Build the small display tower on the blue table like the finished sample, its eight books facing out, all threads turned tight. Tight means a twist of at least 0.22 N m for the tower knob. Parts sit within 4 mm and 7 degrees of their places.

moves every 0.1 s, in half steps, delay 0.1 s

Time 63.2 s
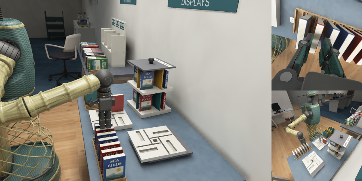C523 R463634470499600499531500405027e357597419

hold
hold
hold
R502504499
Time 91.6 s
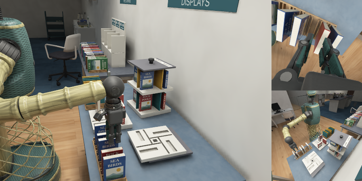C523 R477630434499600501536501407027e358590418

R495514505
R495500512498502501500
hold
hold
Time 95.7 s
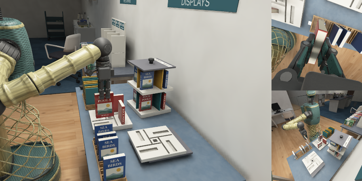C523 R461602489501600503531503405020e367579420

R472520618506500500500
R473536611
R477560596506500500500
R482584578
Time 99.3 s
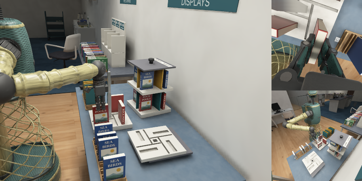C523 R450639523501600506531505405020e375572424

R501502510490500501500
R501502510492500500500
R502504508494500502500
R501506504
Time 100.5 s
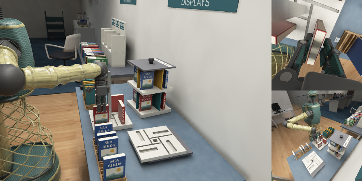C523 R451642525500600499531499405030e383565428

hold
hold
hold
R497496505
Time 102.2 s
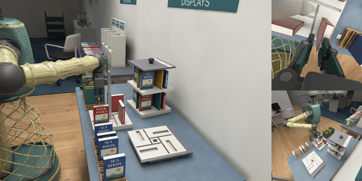C523 R446631530500600499531499405021e383563428

R445488600
R449488609
R459488615502500501500
R465490615e580428588
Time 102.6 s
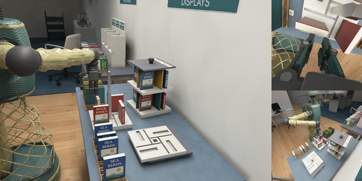C523 R435628552501600498531498405021e395550438

R466490617e579432599
R468490617502502501500e574436604
R471492605e563446599
R475498590e552460590
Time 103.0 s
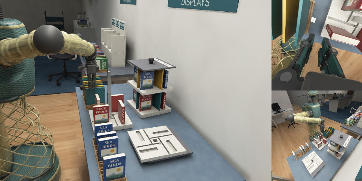C523 R428626576500600499530499405021e412534460

R485516558e536484556
R493528527
R498522507
hold
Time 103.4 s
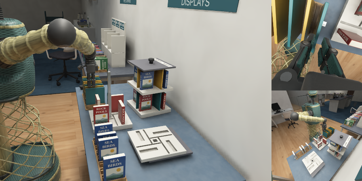C523 R425630587500600499530499404021e421529474

hold
hold
hold
hold
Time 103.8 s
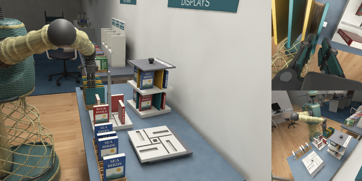C523 R425630587500600500530500404021e421530474

R499506504500498500500
R500514506498498501500
R499522504498498501500
R501528502
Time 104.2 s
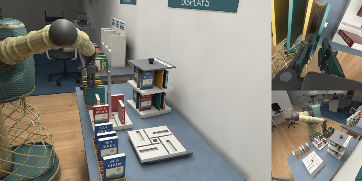C523 R425632588500600499531499405021e422530476

R500538500
R498542501e513522509
R498526501
R500508500
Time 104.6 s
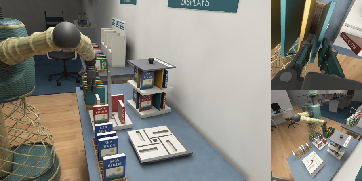C523 R425640588499600499531499405021e424533478

hold
R498498501500500500479
hold
hold
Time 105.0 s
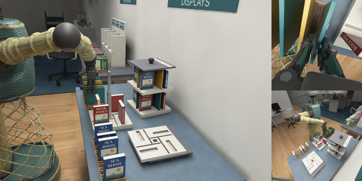C523 R425641588499600499531499405011e425533478

hold
hold
R501500502
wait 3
R500478500
R500454500
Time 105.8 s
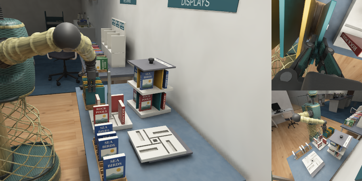C523 R425641588500600499531499405007e425533478

R502430499500496500500e481476483
R508416500500486500500e478476479
R531416500500464500500e480482479
R554428500499440498500e486488485
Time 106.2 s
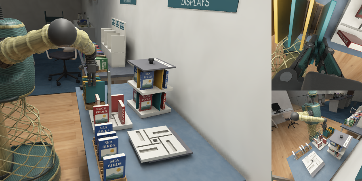C523 R426627588499600500535500406007e421528474

R568444500501424498500e492496492
R572458499501418498500e498506494
R572466499501418498500e503512497
R572468499501418498500e505508503
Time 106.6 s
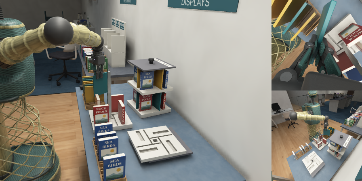C523 R440614587500600500578501437007e419528472

R570466499502416499500e505506505
R570464499502416499500e507504509
R570466499501416498500e509506512
R572466499501416498500e512508515
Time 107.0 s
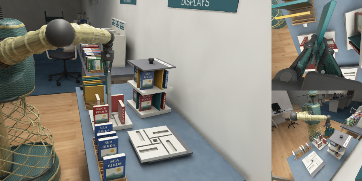C523 R456607587498600501600502495007e420529473

R569466495502416499500e512508515
R564464493500414500500e509504512
R555464483499414498500e506506507
R542462472500412500500e498506494
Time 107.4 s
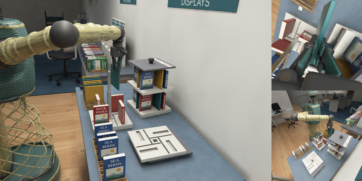C523 R471599586496600501583503556007e423531476

R523464456500412500500e490508478
R509464442500412500500e482510464
R498476432498414501500e478518456
R492490432498416501500
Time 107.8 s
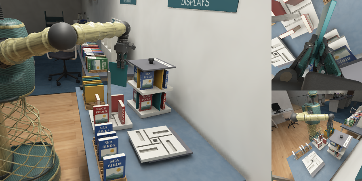C523 R477592576496600499531503595007e421533472

R492524440498426501500
R493562452498442501500
R496592470499464502500e493542473
R497608488500484500500e503542489
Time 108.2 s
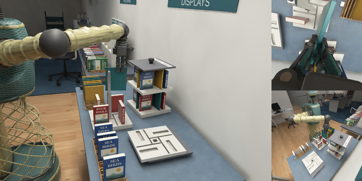C523 R476597563497600495477504597007e416539462

R499614498500494500500e507538496
R498612501e511536503
R499594502e509530502
R499568502
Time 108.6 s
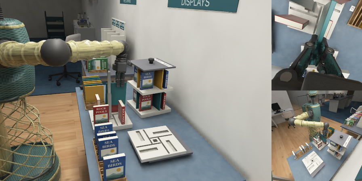C523 R476621561496600495469504595007e417547461

R498536501
R498510501
hold
R499498502
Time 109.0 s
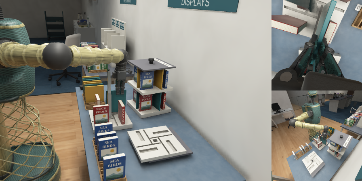C523 R476631561497600495469503595007e418550461

hold
hold
hold
R499500498498502499500
R499504496496502499500
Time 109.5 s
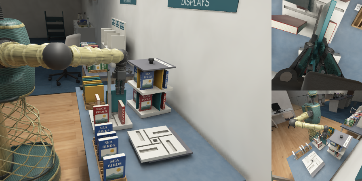C523 R476631561497600495469503595007e418550462

R498506494493500498500
R498508494493500498500
R499506496496500499500
R498506499
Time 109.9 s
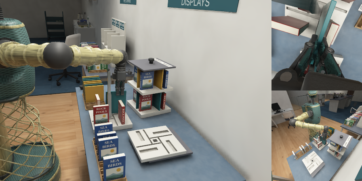C523 R476633560498600491470508595007e419550462

R499504504
R503500510
R502500508
R499500498504500499500
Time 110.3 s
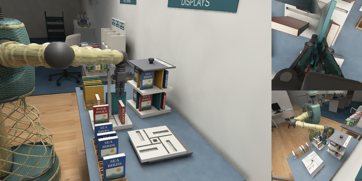C523 R476634561498600490470508595007e419550463

R498502492508500498500
R499502488510500497500
R499502490508500498500
R500504492506500498500
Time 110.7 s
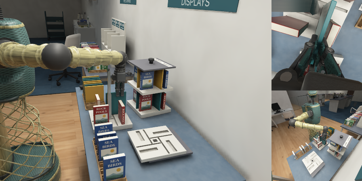C523 R476634559499600495470504595007e417551460

R500504492506500498500
R498508492506500498500
R499512496
R499514498
